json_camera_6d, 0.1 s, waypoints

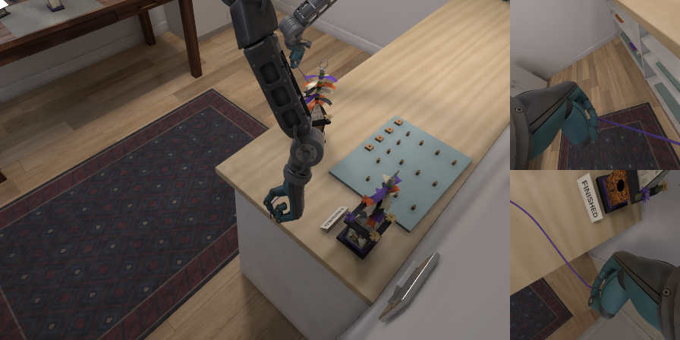R 34 110 826, -75 44 48, 59 78 20, 0, tips 18 39 106, 20 49 107, 7 45 63, -11 43 56. L 173 -443 1396, -12 70 70, -47 58 -67, 0, tips 17 -39 105, 20 -48 107, 7 -45 63, -10 -43 56. Base. Camera 1612, 1 -62 -79
{"right": {"position": [0.034, 0.110, 0.826], "rotation": [0.289, -0.438, 0.851, 0.589, 0.782, 0.202], "gripper": 0.000, "thumb": [0.018, 0.039, 0.106], "index": [0.020, 0.049, 0.107], "middle": [0.007, 0.045, 0.063], "ring": [-0.011, 0.043, 0.056]}, "left": {"position": [0.173, -0.443, 1.396], "rotation": [0.876, 0.407, -0.258, -0.466, 0.581, -0.667], "gripper": 0.000, "thumb": [0.017, -0.039, 0.105], "index": [0.020, -0.048, 0.107], "middle": [0.007, -0.045, 0.063], "ring": [-0.010, -0.043, 0.056]}, "base": [0.000, 0.000, 0.000]}

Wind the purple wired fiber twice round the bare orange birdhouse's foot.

{"right": {"position": [0.076, 0.067, 0.816], "rotation": [0.048, -0.524, 0.850, 0.613, 0.687, 0.389], "gripper": 0.000, "thumb": [0.019, 0.046, 0.102], "index": [0.022, 0.041, 0.102], "middle": [0.007, 0.045, 0.063], "ring": [-0.011, 0.043, 0.056]}, "left": {"position": [0.175, -0.445, 1.400], "rotation": [0.857, 0.408, -0.316, -0.505, 0.537, -0.675], "gripper": 0.000, "thumb": [0.018, -0.047, 0.101], "index": [0.021, -0.041, 0.102], "middle": [0.007, -0.045, 0.063], "ring": [-0.010, -0.043, 0.056]}, "base": [0.000, 0.000, 0.000]}
